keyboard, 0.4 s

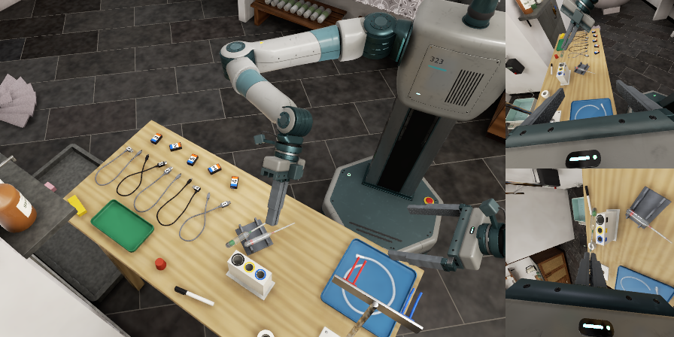R 30 878 471, -22 71 -67, 58 64 50, 3. L 339 822 406, -68 61 41, 52 1 85, 128. Camera 1133, -2 81 59, 100 2 0

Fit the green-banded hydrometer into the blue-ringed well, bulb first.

R> a17 r30 s45 k3 e10 l23 x3
